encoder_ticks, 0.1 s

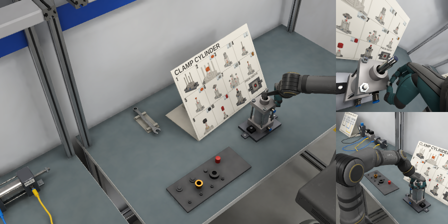R joints -9 -6 12 118 -39 58 85, 428 49 139, 0 1 -100, 70 -71 -1, 4, tips 13 27 91, 16 48 92, 6 38 60. Torso joints 511. Base. Camera -191 990 1220, 56 -40 -72, -61 -79 -3
1940,1983,2181,3394,1607,2704,3015,4,13,27,91,16,48,92,6,38,60,511,0,0,2048

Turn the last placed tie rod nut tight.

1940,1985,2182,3393,1606,2704,3017,4,16,26,91,15,50,92,6,38,59,511,0,0,2048
